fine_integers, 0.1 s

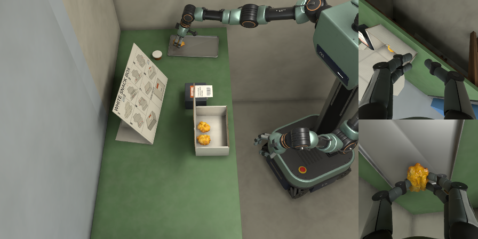R 595 -687 823, 24 -20 -95, 64 77 0, 29, tips 0 -22 145, 12 26 146, -12 22 147. L 556 156 910, 38 -47 -79, 6 87 -49, 25, tips 0 22 145, 12 -20 147, -12 -20 147. Base. Camera 1125 788 2368, -17 -53 -83, -92 39 -6
59531,-68682,82277,9583,26673,-1562,2900,0,-2230,14543,1151,2595,14631,-1152,2165,14668,55560,15641,91000,-558,26508,-7091,2470,0,2154,14520,1151,-2014,14672,-1152,-2038,14687,0,0,0

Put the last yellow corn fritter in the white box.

60072,-65951,84007,9365,27057,-1368,1430,0,-1945,14431,1151,2296,14565,-1151,1884,14597,55565,15675,90982,-561,26505,-7102,2462,0,2104,14458,1152,-2003,14677,-1152,-2027,14692,6,11,-1
